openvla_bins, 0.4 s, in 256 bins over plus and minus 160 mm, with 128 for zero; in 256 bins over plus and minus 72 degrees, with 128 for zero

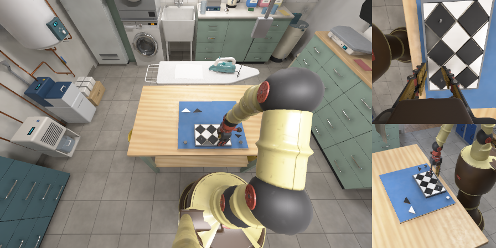R 243 116 931, 0 51 86, 0 -86 51, 44. Base. Camera 1809, 0 -51 -86

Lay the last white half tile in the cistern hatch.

88 80 149 128 128 128 93 128 128 128
